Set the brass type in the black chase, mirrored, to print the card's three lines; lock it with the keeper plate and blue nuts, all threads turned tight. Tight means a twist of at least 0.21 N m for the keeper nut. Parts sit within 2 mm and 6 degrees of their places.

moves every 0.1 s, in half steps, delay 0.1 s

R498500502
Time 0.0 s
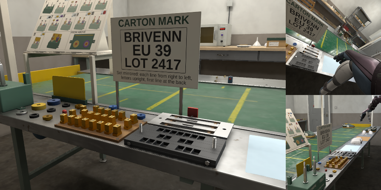C514 R507477338500600500578500563081t513490603i518589604m503590605r489590602l476588586e454426266

R498494502
R498480502e500484498
R498466502e500468498
R498464502e502462498
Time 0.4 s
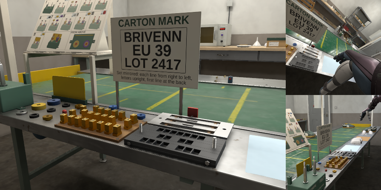C514 R507473338500600500578500563081t513490603i518589604m503590605r489590602l476588586e454422266

R498476502e502474498
hold
hold
hold
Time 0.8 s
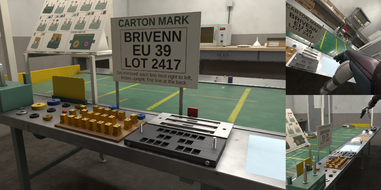C514 R507470338500600500578500563081t513490603i518589604m503590605r489590602l476588586e454419266

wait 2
R500498500
R504498496502500496500
R510496490506500492500
R518494484510498488500
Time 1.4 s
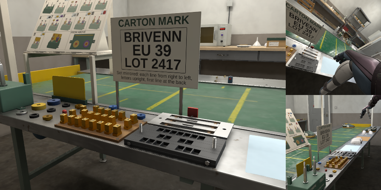C514 R508470338502600501578498563081t513490603i518589604m503590605r489590602l476588586e454420264

R525492481514496482500e493522464
R529492479519496478500
R529492477523494475500
R527494479525490473500e495552446
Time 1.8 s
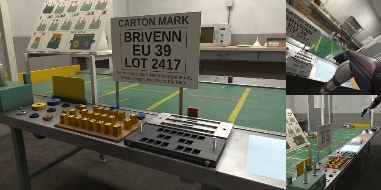C514 R513468334514598513575481564081t513490603i518589604m503590605r489590602l476588586e453426256

R524496483527486469500e495558446
R518498492527480465500e499570448
R508500504527474459500e505582452
R497504520527468453500e513596460
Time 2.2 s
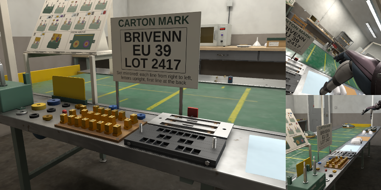C514 R519467331533588534560453565081t513490603i518589604m503590605r489590602l476588586e453440245

R485504536523462447500e521602473
R471506553518458440500
R458506571514454430500
R444504589510452422500
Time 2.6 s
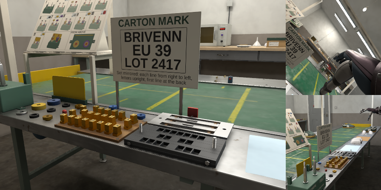C514 R516467340550564558516427567081t513490603i518589604m503590605r489590602l476588586e459461242

R425500602506452414500
R405494614508450406500
R383488619511448398500
R357484620513444390500
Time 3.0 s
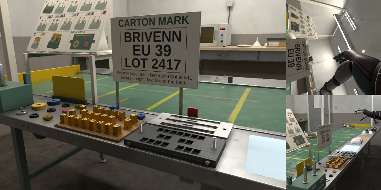C514 R499466362554525580448435555081t513490603i518589604m503590605r489590602l476588586e470479253

R333488614517444386500
R313496601521440381500
R302508585527436375500
R300526563529434373500e545462623
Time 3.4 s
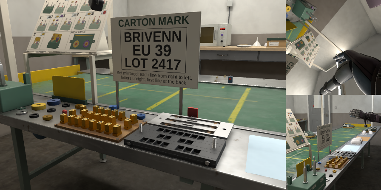C514 R463462384518479596402497517081t513490603i518589604m503590605r489590602l476588586e482482277

R309548541531432371500
R325570519533430371500
R354588504535428373500e507420616
R388602491533426375500e493408610
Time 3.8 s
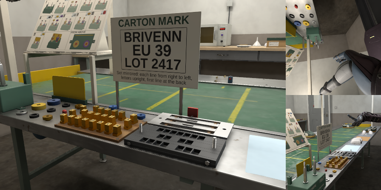C514 R423473391447473580438577485081t513490603i518589604m503590605r489590602l476588586e487469302

R424610484531426377500e481402600
R462608483527430381500e470402589
R496600486525430385500e458400581
R524586491521434391500e448402573
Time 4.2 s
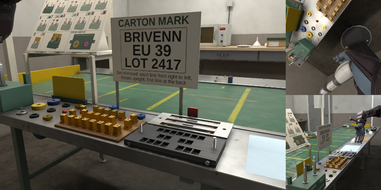C514 R409497386412525539526596496081t513490603i518589604m503590605r489590602l476588586e481449321

R544568493517438398500e444412561
R558552498512442404500e441418552
R566534504508448412500e439428544
R568518508506452420500e439436538
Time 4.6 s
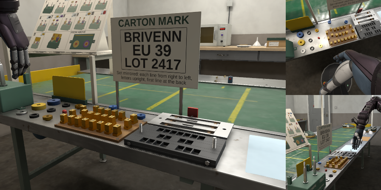C514 R420513384439578510577556530081t513490603i518589604m503590605r489590602l476588586e470433331

R564506510504458430500e443446531
R556496509502466438500e449456525
R548492509501472448500e455464519
R538490509501478460500e464472513
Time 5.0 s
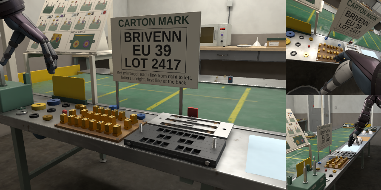C514 R434514386481598501582516554081t513490603i518589604m503590605r489590602l476588586e459423336

R528490507501484470500e472480509
R516492504501490480500e482488506
R506496502e492494504
hold
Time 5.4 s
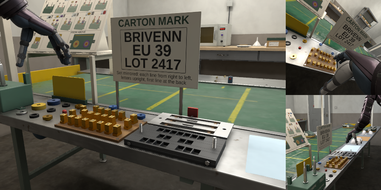C514 R440512387500600500578500563081t513490603i518589604m503590605r489590602l476588586e455420338

hold
hold
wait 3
R496498502
hold
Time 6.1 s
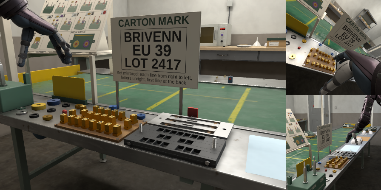C514 R440512387500600500578500563081t513490603i518589604m503590605r489590602l476588586e455420338

hold
R498500500
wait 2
B502497504
B506488514
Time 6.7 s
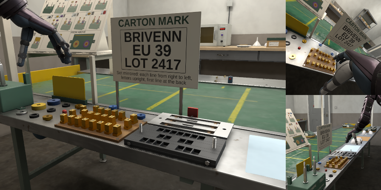C514 R440512387500600500578500563081t513490603i518589604m503590605r489590602l476588586e455420338

B513475527
B520463539
B525455549
B528450556
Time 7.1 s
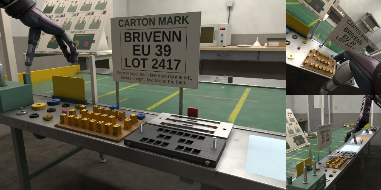C514 R447512388500600500570500571081t513490603i518589604m503590605r489590602l476588586e468420341

B530447560
B530446560
B529449557
B525455550
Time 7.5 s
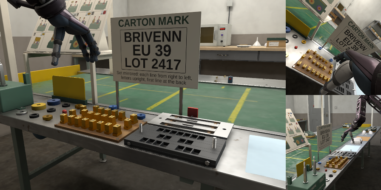C514 R459512392500600500557500582081t513490603i518589604m503590605r489590602l476588586e488420349

B520465540
B513475528
B507487515
hold
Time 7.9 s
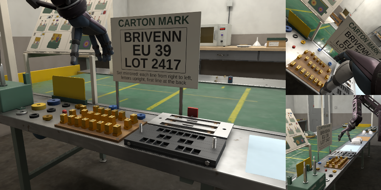C514 R465513395500600500549500587081t513490603i518589604m503590605r489590602l476588586e496420354

hold
hold
hold
hold
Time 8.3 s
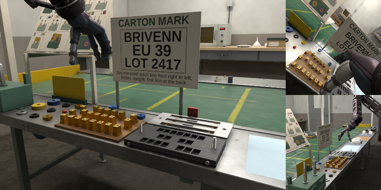C514 R464512395500600500549500587081t513490603i518589604m503590605r489590602l476588586e496420355

hold
hold
hold
Rm500498500
Ri498500500m500484499r500491501l500498501
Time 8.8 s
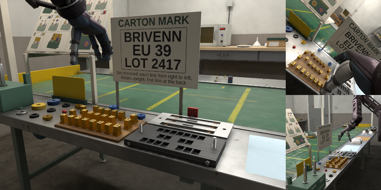C514 R465512395500600500549500587081t513490603i518589604m503589605r489590602l476588586e497420355

Ri496500500m500463488r500464495l502480506
Ri496500500m501453468r502446473l505455497
Ri497500500m502463463r502455456l506448474
Rm502483472r502478459l504465460
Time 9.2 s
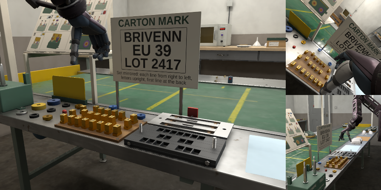C514 R465512395500600500549500587063t513490603i514589604m504541578r491537579l480544584e497420355

hold
Rm500498494l500499487
Rt500501500i500499500m500500496r500501498l500501495
R508512504500502500500t500512501i500489501e518520508
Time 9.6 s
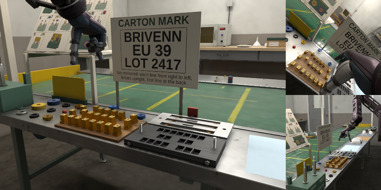C514 R465512395500600500549500587060t513489603i513589604m505536565r491533556l482532553e497420355

R522534513500504500500t500512501i500487501e543552521
R541558521500508500500t500515501i500485501e565582528
R555578527500510500500t500512500i500487500e571604528
R561586530500512500500t500513500i500487500e562602520
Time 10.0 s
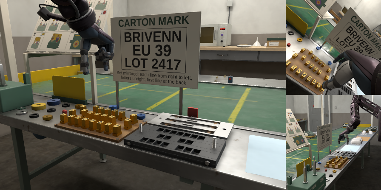C514 R472523398499600500553501585036t513505605i513572605m505537563r491534556l482533550e508435359

R561590532500512498500t500513500i500488500e544592515
R561588532502512498500t500504500i500497500m500500499r500500499e530578511
R561588532502512498500t500506499i500495499m500500497r500500497l501500498
R553576527502512500500t500502500i500498500m500499500r500499500l501500500
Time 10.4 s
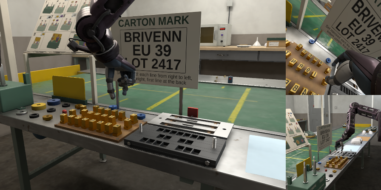C514 R485541405500600500560500580022t513515604i513562605m505537562r491534555l482533550e515452362

R541560521500510500500t499500500i499500500m500500501r500500501e524564497
R524536511t500503500i500497500m500500501r500500501l500500501e524548491
R510514504t500501500i499500500
Rt500505499i500495499m500500499r500500499l500500499
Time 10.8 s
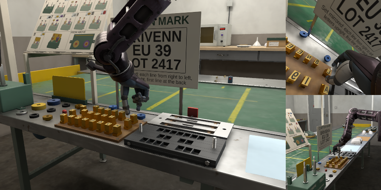C514 R492550408500600499564501577017t513518604i513560605m505537562r492534555l482533550e519462361

Rt500501500i500499500m500500501r500500501l501500500
Rt500500501i500501500m500500501r500500501l501500500
Rt500498501l500500501
Rt500499500
R496504500t500506500i500496501
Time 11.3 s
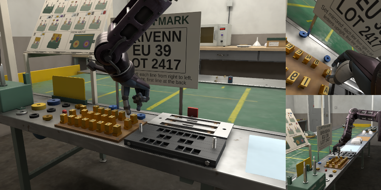C514 R492550408500600500564500577017t513518605i513560605m505537563r492534556l482533550e519462361

R496522498i500496500
R498534498i500495500
R498526498t500505500i500494500
Rt500505500
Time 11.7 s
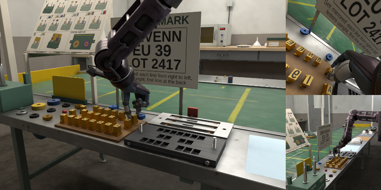C514 R491555408500600500564500577009t513525605i513555605m505537563r492534556l482533550e519466362

Rt500506500i500495500
Rt500504500i501495500
Rt500505498i501494498m500500499r500500499l500500499
Rt501507497i502491497m500500497r500500497l501500498
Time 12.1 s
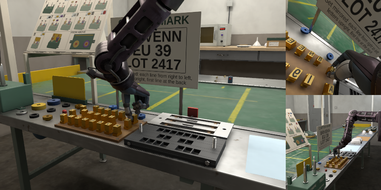C514 R491555408500600500564500577005t513527605i513552606m505537563r492534556l482533550e519466362

Ri501492497
Rt501510498i501491498m500500497l501500498
Rm500500497r500500498l500500498
R498496500t501510498r500500498l500500498
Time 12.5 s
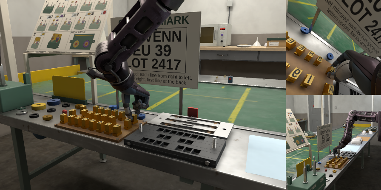C514 R491555408500600500564500577004t513527605i513552606m505537559r492534553l483533548e519466362

R498484500
R498470500m500500497r500500498l500500498
R498456500
R500452494
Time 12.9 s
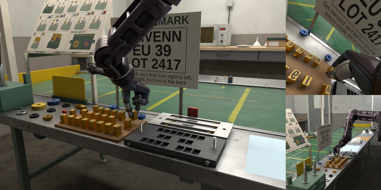C514 R492551408500600500564500577004t513528605i513552606m506537556r492534551l482533546e519464361

R515462476498498498500
R531478455494494494500i502490497r500501499l500501499
R546490431490492492500e543486449
R556496417486492492500e554494433
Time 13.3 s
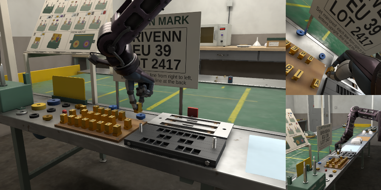C514 R498545399503600496561501579004t513528605i513552606m506537555r492534550l482534545e525457354

R560500412486492492500e556498423
R560500412486490492500e558506411
R558498411486490492500e559516397
R558500411484492492500e557530383
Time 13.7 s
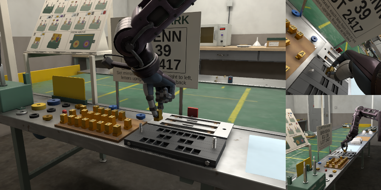C514 R511544381509599487556505583004t513528605i514552606m506537555r492534549l482534545e537458336

R560500410484492492500e549536369
R558502415486492492500e537538367
R546510431488492494500e521540391
R531516451490494496500e510534422
